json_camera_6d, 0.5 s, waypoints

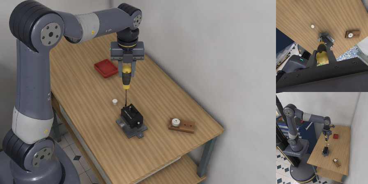R -41 -67 1145, -5 74 67, 100 -2 9, 31. Base. Camera 997, 4 -71 -70
{"arm": {"position": [-0.041, -0.067, 1.145], "rotation": [-0.082, -0.669, 0.738, 0.996, -0.020, 0.092], "gripper": 0.031}, "base": [0.000, 0.000, 0.000]}

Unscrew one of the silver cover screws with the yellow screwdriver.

{"arm": {"position": [-0.042, -0.062, 1.149], "rotation": [-0.797, -0.412, 0.442, 0.604, -0.538, 0.587], "gripper": 0.022}, "base": [0.000, 0.000, 0.000]}
